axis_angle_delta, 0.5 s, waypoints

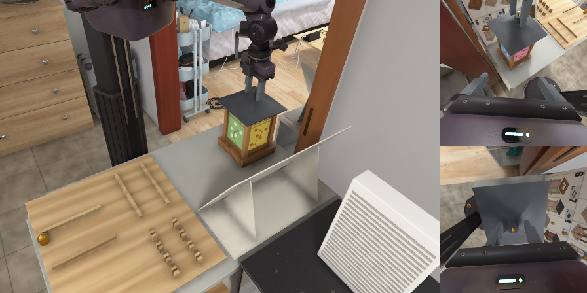R 505 9 246, 0 0 -100, 90 -44 0, 46. L 411 201 267, 29 -58 -76, -90 -44 0, 110. Base. Camera 826 -838 814, -34 66 -67, 87 49 4

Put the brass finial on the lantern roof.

right position: -0.4 -0.9 2.8; rotation: -0.09 0.03 1.00 1.0
left position: 0.0 0.0 0.0
base: 0.0 0.0 0.0
